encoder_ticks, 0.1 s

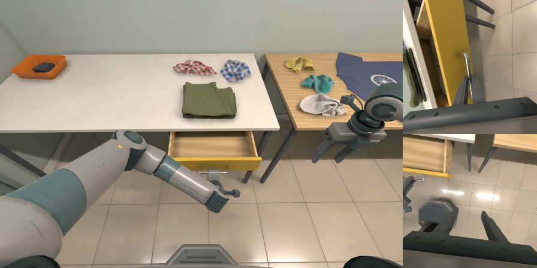R joints 98 77 -114 123 -97 76 -132, 447 -434 982, 0 0 -100, -1 -100 0, 70. L joints 57 2 -125 93 8 -86 36, 519 -50 719, 72 1 -70, -70 -1 -72, 12. Torso joints 810. Base. Head 0 52. Camera 131 -3 1528, 61 0 -79, 0 -100 0
3165,2920,753,3453,940,2908,543,70,2696,2069,624,3110,2141,1074,2454,12,810,0,0,2048,2049,2639

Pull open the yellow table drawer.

3165,2920,753,3453,940,2909,543,70,2695,2068,623,3116,2148,1071,2450,0,810,0,0,2048,2049,2639
